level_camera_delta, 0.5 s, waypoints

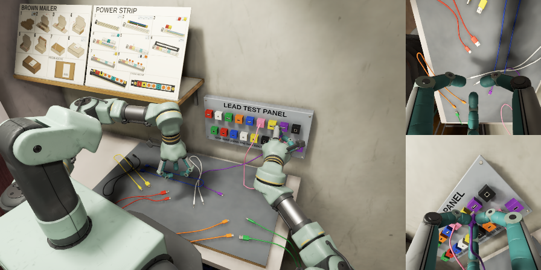R 239 549 790, 35 -1 94, 18 98 -6, 9, tips 0 -12 132, 12 6 133, -10 6 133. L -129 658 732, 0 100 0, -13 0 99, 28, tips 0 22 132, 20 -12 133, -19 -11 132. Base. Camera 799, -3 56 83, 100 6 0

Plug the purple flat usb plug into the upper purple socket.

R512502523498499505491t500513491i482490485m517489485 L500500500500500500499t500500500i500500500m499500500 B500500500
